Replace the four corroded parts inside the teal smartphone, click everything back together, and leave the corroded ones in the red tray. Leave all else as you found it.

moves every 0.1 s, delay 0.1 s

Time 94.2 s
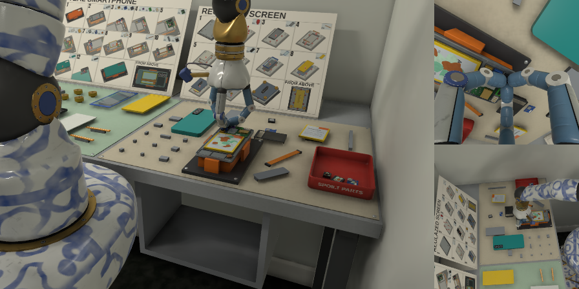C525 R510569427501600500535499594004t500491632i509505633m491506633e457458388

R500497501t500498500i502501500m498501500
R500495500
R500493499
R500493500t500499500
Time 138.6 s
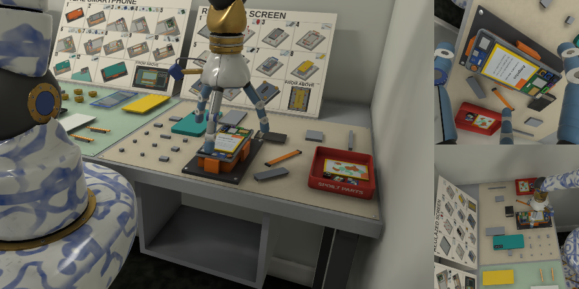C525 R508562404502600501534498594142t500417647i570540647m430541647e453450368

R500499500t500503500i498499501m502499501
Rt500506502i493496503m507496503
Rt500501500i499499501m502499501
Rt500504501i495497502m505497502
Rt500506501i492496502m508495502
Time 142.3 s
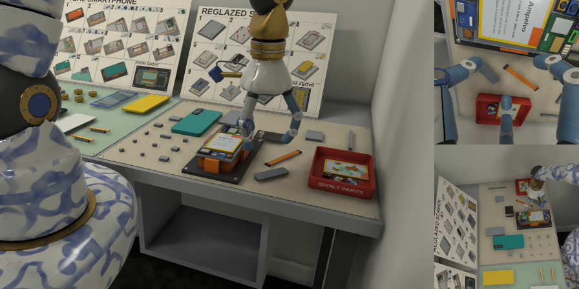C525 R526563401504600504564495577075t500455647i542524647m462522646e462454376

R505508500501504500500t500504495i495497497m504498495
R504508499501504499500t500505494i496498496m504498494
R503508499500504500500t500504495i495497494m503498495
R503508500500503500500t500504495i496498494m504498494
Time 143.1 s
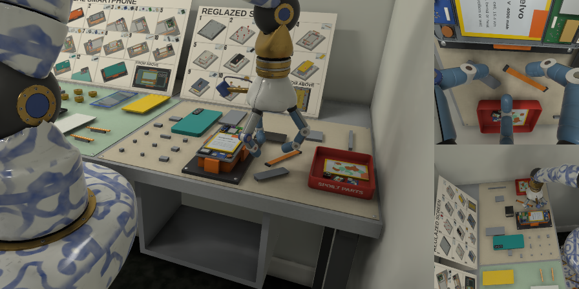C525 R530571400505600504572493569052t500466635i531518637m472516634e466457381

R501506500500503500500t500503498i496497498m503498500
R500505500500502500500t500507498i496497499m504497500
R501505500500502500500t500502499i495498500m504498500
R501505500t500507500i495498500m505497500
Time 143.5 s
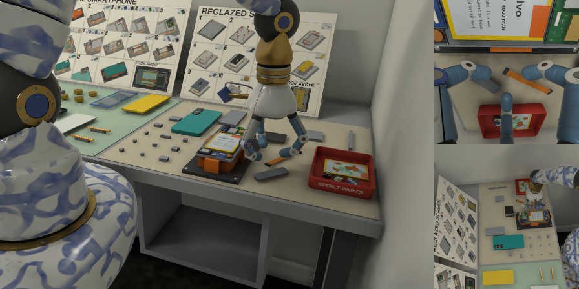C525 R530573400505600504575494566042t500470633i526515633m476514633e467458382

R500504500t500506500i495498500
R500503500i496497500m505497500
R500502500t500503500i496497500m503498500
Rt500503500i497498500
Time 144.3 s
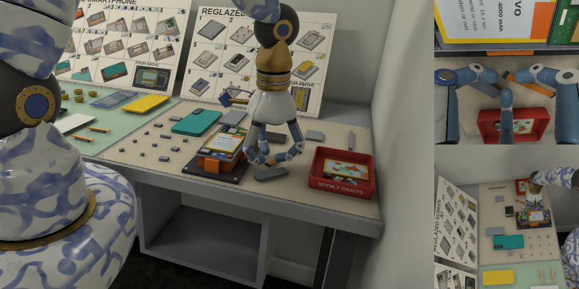C525 R530576400505600504577494564024t500479632i517510632m484509632e468459384

Rt500503499i496498498m503498498
Rt500499500i500500501m500500501
Rt500502500i498499500m502499500
Rt500501501i501501502m498501502
Rt500501500i499499499m501499499
Rt500500501i501501501m498501501
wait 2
R501502500
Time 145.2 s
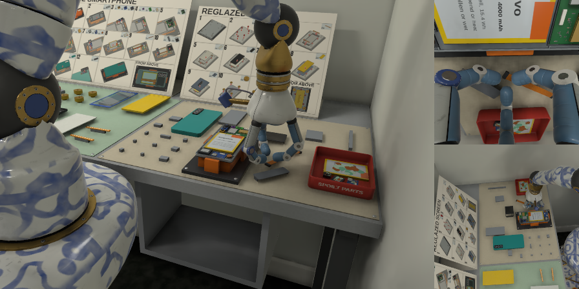C525 R530576400505600504577494564017t500483632i514508632m486508632e469459384

R501504500501500499500
R501505500
R500505500
R500505501
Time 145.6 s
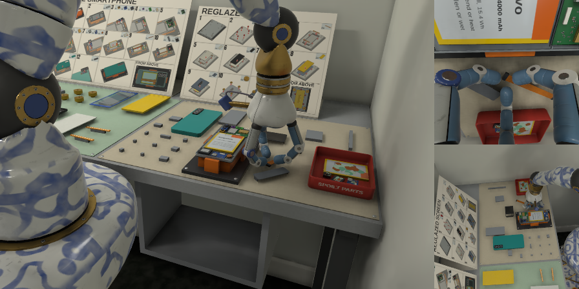C525 R531577400506600504576493564018t500483632i515509632m485508633e469460384

R500503501
R500502500
hold
hold
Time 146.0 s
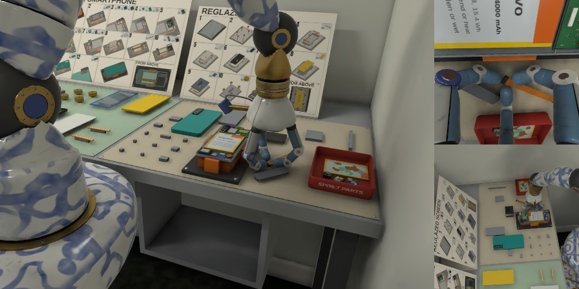C525 R531579401506600505577493564018t500483632i515509632m485508633e470460384

Rt500503500i498498500m502499500
Rt500505500i496497500m504498500
Rt500505500
Rt500505500i496498500m504498500
Rt500504500i496498500m504497500
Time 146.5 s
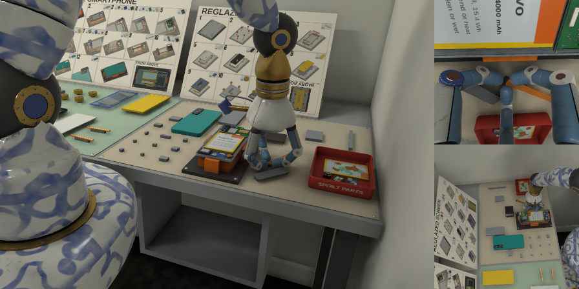C525 R531579401506600505577493564011t500487633i512507633m488507633e470460384

Rt500504500i499500500m501500500
Rt500500499i499500499m501499499
Rt500500499i498499498m502499498
hold
hold
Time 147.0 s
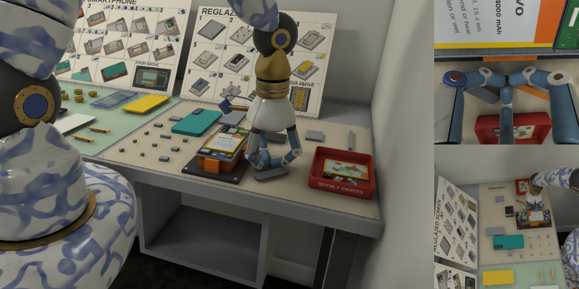C525 R531579401506600505577492564007t500490632i511506632m489506632e470460384

hold
R500499500
R500497500
R500496500
R500496500
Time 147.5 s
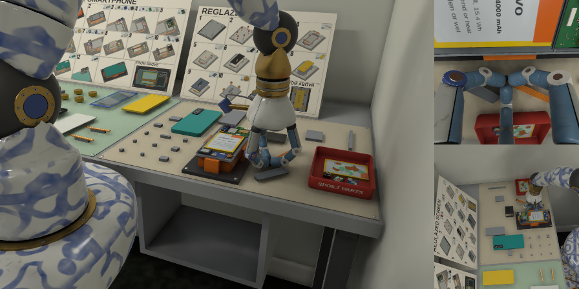C525 R531578401506600505577493564006t500490632i510505632m490505632e470460384

R500495500
hold
hold
hold
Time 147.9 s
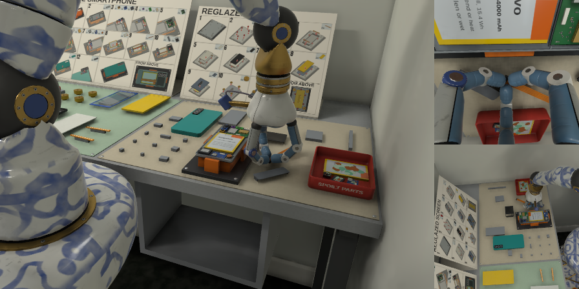C525 R531577401506600505577492564006t500490632i510505632m490505632e469459384

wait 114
R493487498500493500500
R484475494500484500500
R466474488500475500500
R452481486500469500500
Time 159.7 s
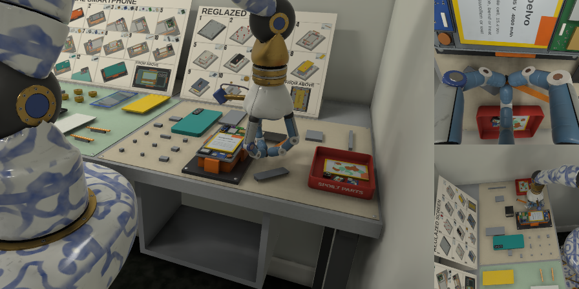C525 R527572399506600505569492572006t500490632i510505632m490505632e465456379

R454492487500473501500
R466502490500482501500
R482504495499491501500
hold
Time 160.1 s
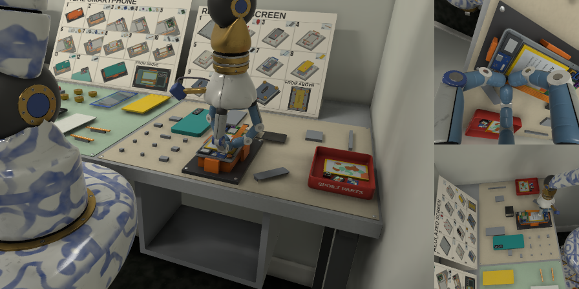C525 R509567394504600508537491593006t500490632i510505632m490505632e454449363

hold
hold
R500502500499498502500
R501503500499496503500
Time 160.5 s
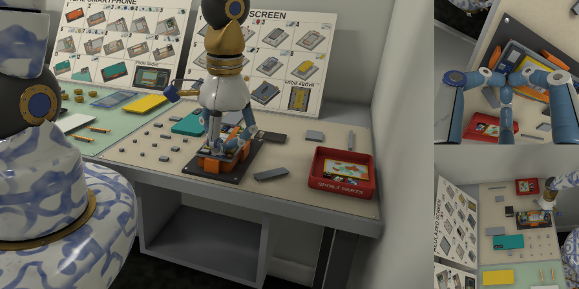C525 R508568394503600507535492594006t500490632i510505632m490505632e454449363

R501503500499497502500
R500503499
R500502500499501500500
R500501500498502500500
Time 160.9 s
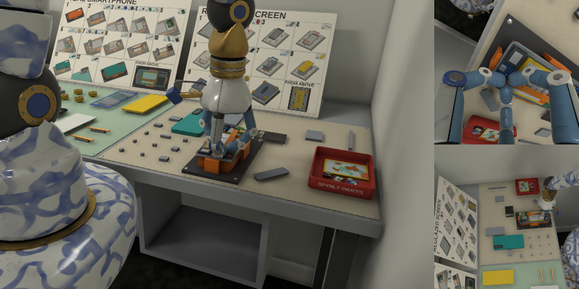C525 R508569394500600506531495595006t500490632i510505632m490505632e455450365

R500501500498502501500
R500501500497502501500
R500500501497502501500
R500500501497502501500
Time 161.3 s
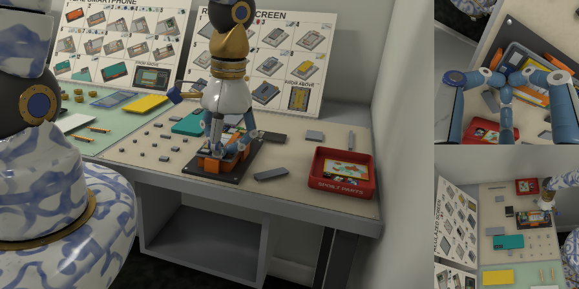C525 R508570393499600502534498594006t500489632i510505632m490505632e456450367

R501500500497503501500
hold
R500500500498502501500
hold
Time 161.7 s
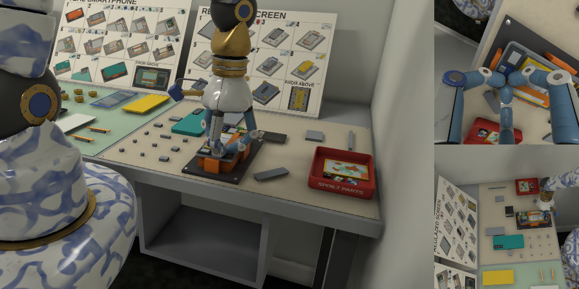C525 R508570394498600498537502593006t500489632i511505632m490505632e456451369

Ri499500500
Rt500499500i501500500m499500500
Rt500498500i501501500m499501500
Rt500497500i502501500m498501500
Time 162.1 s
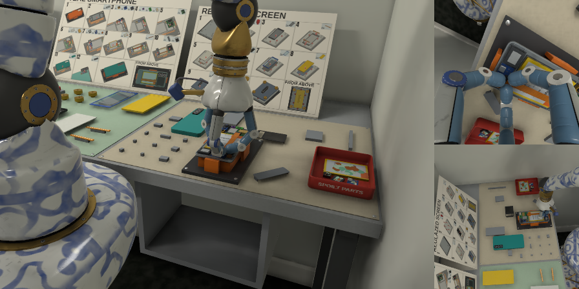C525 R508570393497600497538504592006t500489632i511505632m490505632e457451370

Rt500497500i503502500m497502500
Rt500496500i504503500m496503500
Ri504503500m497502500
hold
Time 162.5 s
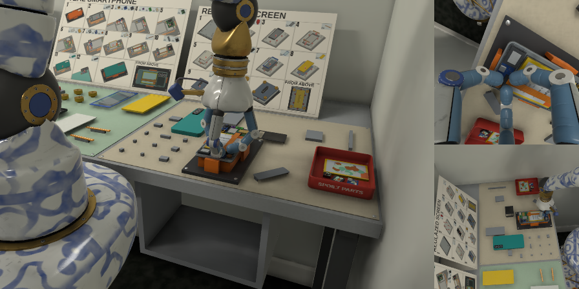C525 R508570393497600497538504592012t500486632i513506632m488507631e457451370

Ri501500500
hold
R500499500i499499500
R500498500m499500501
R500496500i499500501
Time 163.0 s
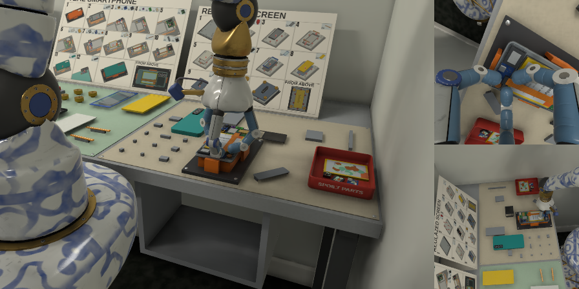C525 R508570394497600497538504592017t500484632i515507632m486508631e457451370

R500495500i500501501
hold
R500499500
Rm500501500
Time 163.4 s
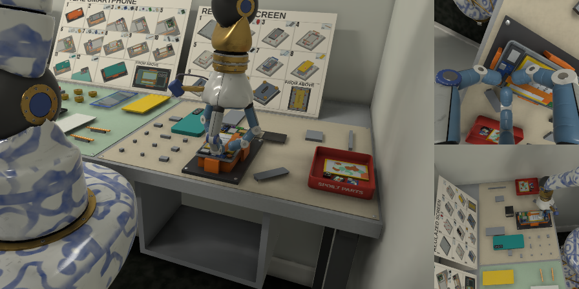C525 R508568394497600497538504592017t500484632i515508633m485508632e456450369

hold
R501499500t500502500i498499500m502499500
R501498503i497499499m502499499
R502497507i498499500m501499500
R504497512501499499500
R506498516502498499500t500502499i497498498m503498499
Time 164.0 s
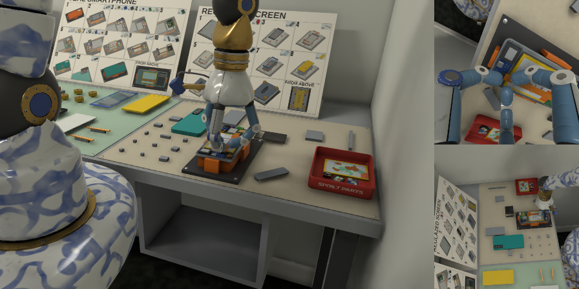C525 R508567395497600497538504592013t500485632i513507632m487508632e456450369

R506500517502498499500t500501500i498499500m501499500
R506501517502498498500t500504500i496498500m504498500
R504502513t500504501i497498501m503498501
R503503509501499499500t500504501i496498501m504498501
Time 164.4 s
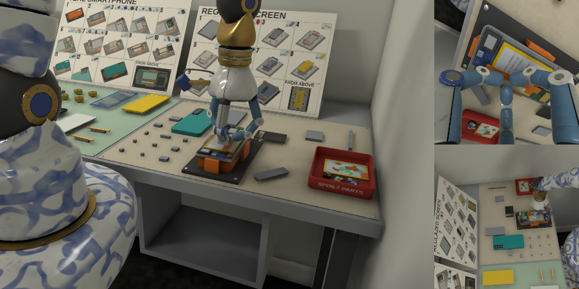C525 R511567402499600499535501594009t500487632i511506632m488506632e457452372

Rt500504500i496498500m504498500
Rt500505500i495498500m504498500
Rt500505500i496498500m505497500
R500500500t500502499i497498498m503498498
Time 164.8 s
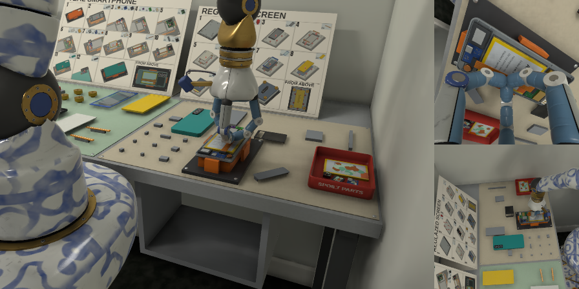C525 R512568405500600500535500594001t500492633i507504633m492504633e458452374

Rt500503498i495497497m504497497
R500501500t500504497i495496496m505497496
R500502500
R500503500
R500504500
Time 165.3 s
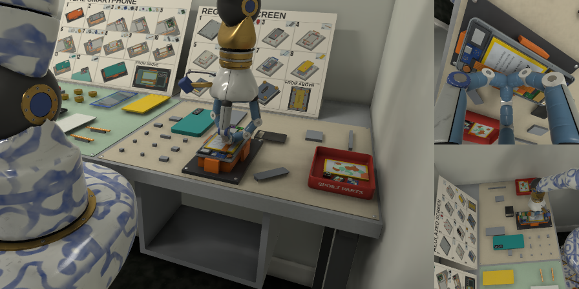C525 R512569405500600500535500594000t500493634i506504634m493504633e458452374

R500504500t500505497i494496496m506497496
R500505500m507496496
R500507500i493495496
R500508500
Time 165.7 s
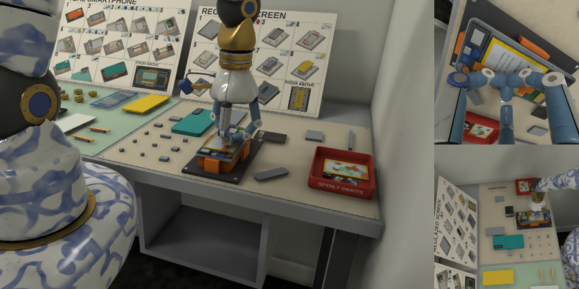C525 R512569405500600500535500594000t500493633i506504633m493504633e459452375

R500508500
R500509500
R500510500
R501500500
hold
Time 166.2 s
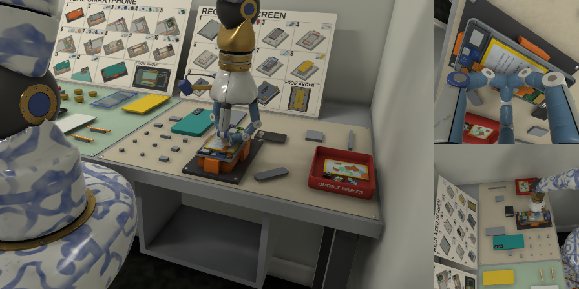C525 R511569405500600501535499594000t500493632i506504632m494503632e459453375

hold
hold
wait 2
R500496499t500505497i493496495m506497496
R500491499t500504498i495497497m504498498
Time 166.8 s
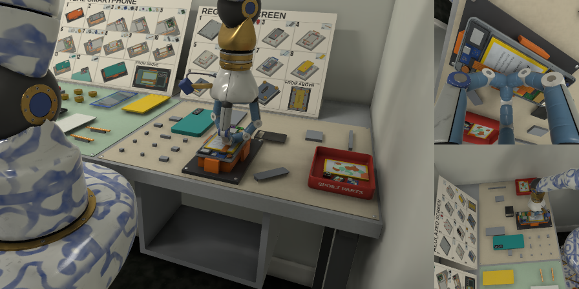C525 R512569405500600500535500594000t500493633i506503634m494503633e459453375

R500488499m504498497
R500489500t500503497i496498496
R500493500t500503497m504498497
hold
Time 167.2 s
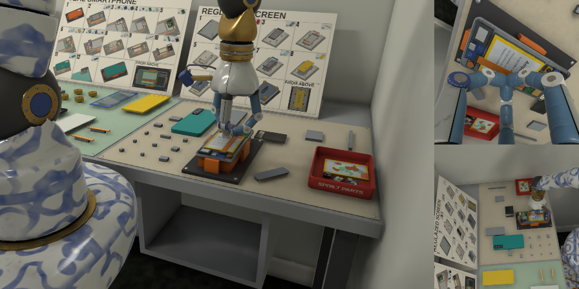C525 R512565405500600500535500594000t500493634i506504634m493503633e457451372

Rt500503498
hold
Ri496498497
R502500498500502500500t500501498i498499497m502500498
R504500496500504500500t500499499i500500498m500501499
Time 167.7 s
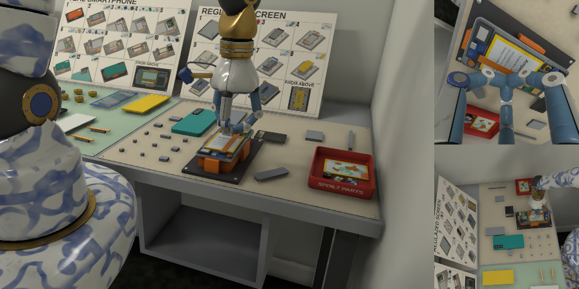C525 R512564404500600500535500594000t500493633i506504634m494503633e457451372

R506502492500508500500t500493500i506503499m494504500
R509504489500513500500t500497500i503502500m497502500
R512506486500517500500t500493500i507504500m493504500
R513507485500520500500t500498500i503502500m497502500
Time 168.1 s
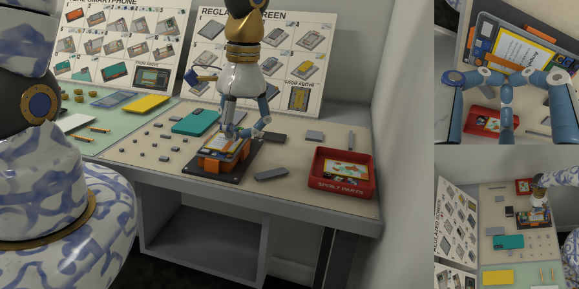C525 R515565400500600500549500587007t500488633i510506632m490506633e458452372

R514508484500521500500t500493500i506504500m494504500
R514509483500522500500t500498500i502501500m498501500
R514510483500522500500t500494500i506503500m495503500
R513511485500520500500t500498500i502501500m498501500
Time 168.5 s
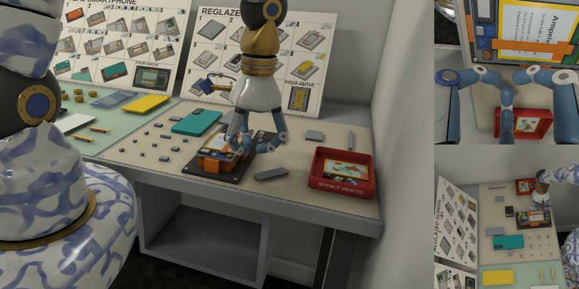C525 R521569393499600501575500566018t500483633i515509632m485509632e462453375

R510511488499517500500t500493500i506503500m494503500
R508510490499514500500i505503500m495503500
R505508493500509500500t500495500
R503506497
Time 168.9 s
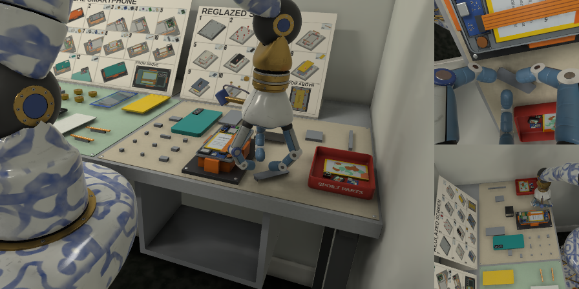C525 R526574388499600500589501546031t500476633i520512632m480512632e467456378

R501503499500501499500
hold
hold
hold
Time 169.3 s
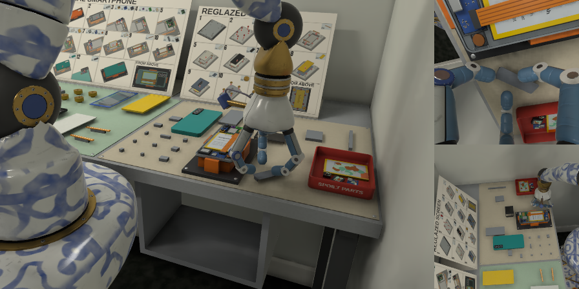C525 R526575388500600500589500545034t500475633i522513632m479513632e468457379

R500502499
R500504499
R500505499
R500505500
R500504500
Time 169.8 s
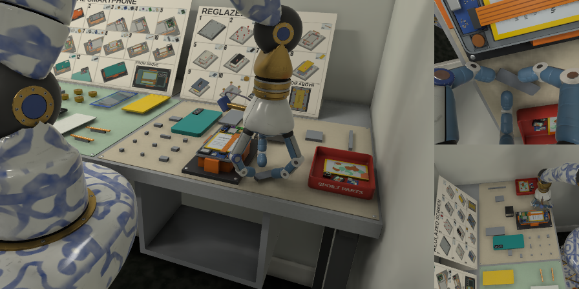C525 R526577387500600500589500545034t500475633i522513632m479513632e469457379

R500503500
R500502500
hold
hold
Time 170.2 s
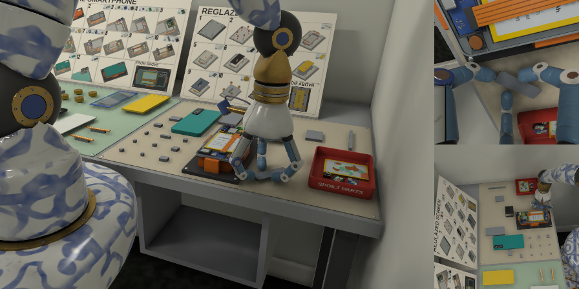C525 R526578387500600500589500545034t500475633i522513632m479513632e469458380

Rt500504500i498499500m502498500
R500500500t500506500i496498500m504497500
Rt500506500
Rt500504500i496497500m504498500
Rt500503500i496497500m504498500
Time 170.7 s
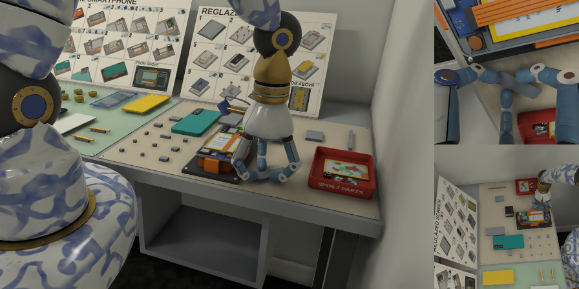C525 R526578387500600500589500545025t500481633i519511633m482510632e469458380

Rt500503500i496497500m504498500
Rt500503500i496498500m504498500
Rt500499499i499500499m501500499
Rt500500498i498499498m502499498
hold
Rm502499499
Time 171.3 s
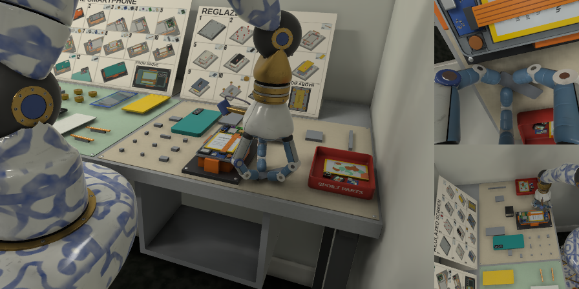C525 R526578387500600500589500545020t500482632i516509632m484509632e469458380

R500499500i498500499
R500497500t500501500
R500496500
R500495500
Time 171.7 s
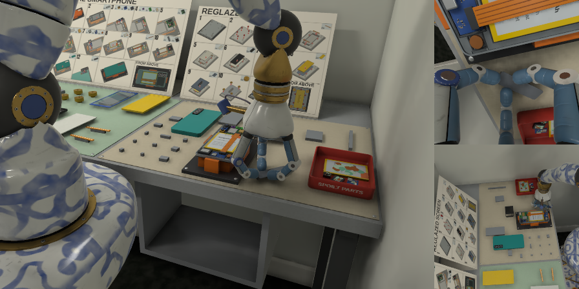C525 R526577387500600500589500545020t500482632i516509632m484509632e469458379

R500495500
R500495500
R500496500
hold
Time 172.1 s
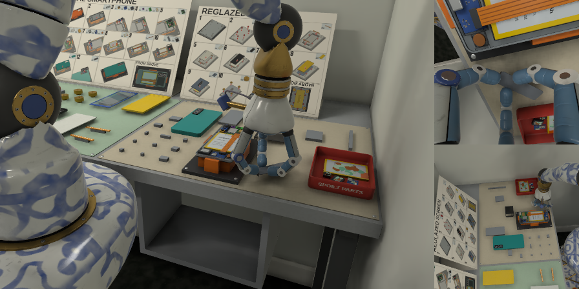C525 R526575387500600500589500545020t500482632i516509632m484509633e468457379

hold
hold
R496491501500506500500
R490482502500514500500
R476478506499525501500
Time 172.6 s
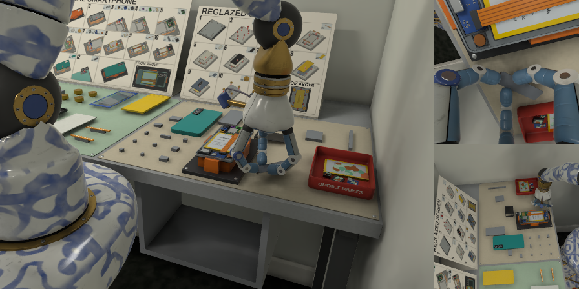C525 R526574388500600500591500541020t500482632i516509632m484509633e466456378

R462479511498535502500
R453486513499539502500i499499500
R452495512499537502500
R463503510499527502500
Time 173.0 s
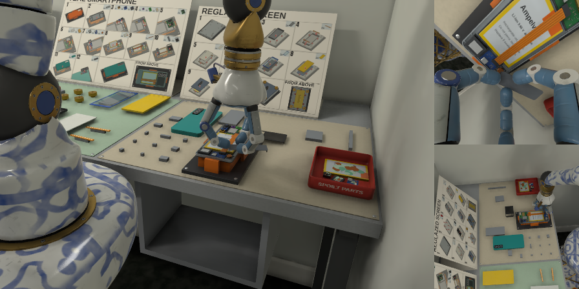C525 R510565392499600500600501495019t500482632i516509632m484509633e453450369

R476508507500516501500
R488506503500508501500
hold
hold
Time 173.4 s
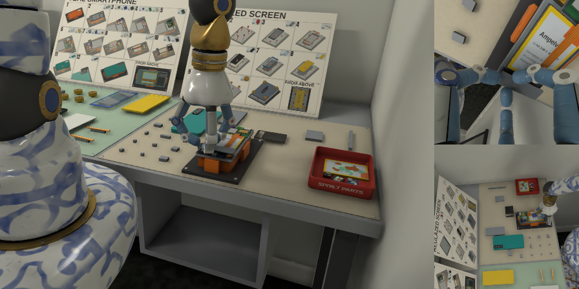C525 R499568395497600500594503466019t500482632i516508633m485509632e450449365

hold
R500501499
R500502499502500498500
R500503499502500497500
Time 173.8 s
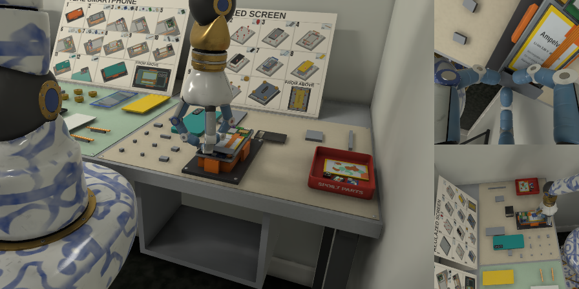C525 R499568395497600500594503466019t500482632i516508633m485509632e450449365

R500502499
R500502500
R500502500i497500499
hold
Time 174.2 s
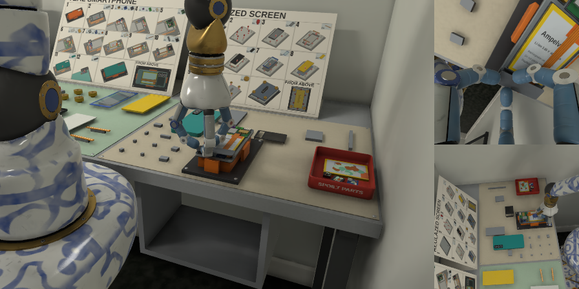C525 R499569394499600502594501466019t500482632i516508633m485508632e450448364

R500502500
R500502500500498500500
R500500500500500500500
hold
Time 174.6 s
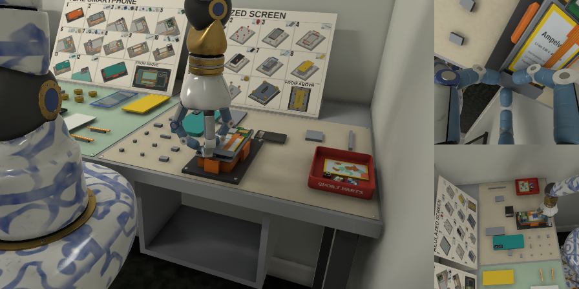C525 R499569394499600502595501468019t500482632i516508632m484508632e450449365

Ri498500499
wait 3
R500501500
Ri499500500m501500500
Rt500499500i501500500m499500500
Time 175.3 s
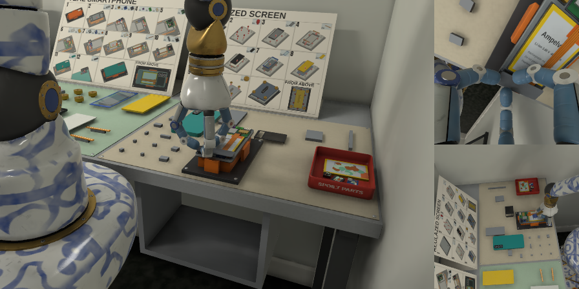C525 R499569394499600502594501466020t500482632i516508632m484508632e450449365

Ri501501500m499501500
Rt500497500i502501500m498501500
Rt500497500i503502500m497502500
Rt500494500i506504501m495503500
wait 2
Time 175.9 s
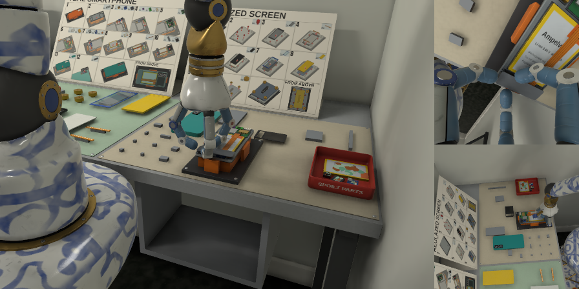C525 R499569394499600502594501466028t500477632i520511632m481510632e450449365

Ri501501500m498502501
hold
R500499500
hold
R500498500
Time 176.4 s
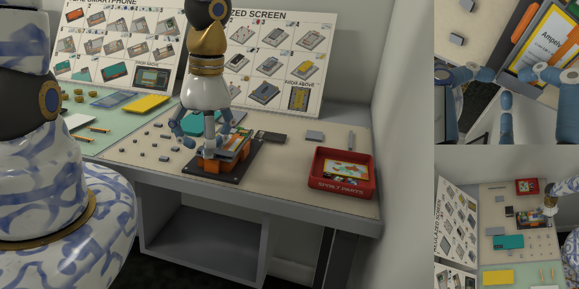C525 R499569394499600502594501466034t500475632i522512633m478512633e450449365

R500497500
R500497500
R500496500
hold
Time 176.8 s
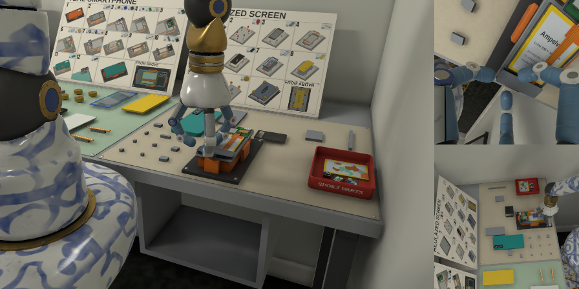C525 R499568395499600502594501466034t500475632i522512633m478512633e449448363

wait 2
Rt500501500i499500499m501499499
R501499500t500504499i496498498m504498498
R502498499t500505500i496498500m504498500
R502498499
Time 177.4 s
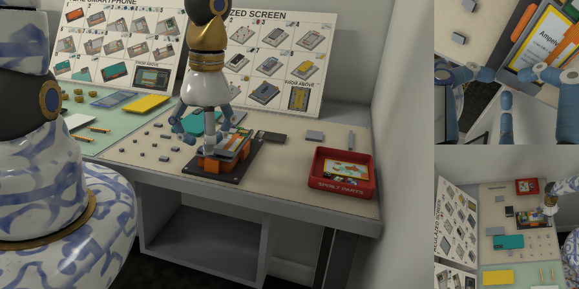C525 R499567395499600502594501466032t500476632i521512632m479512632e449448363

R503498499t500503501i497498501m503498501
R505498499t500503500i496498500m504498500
R506499499499500499500t500503500i496498500m504497500
R505500499t500504500i496498500m504497500
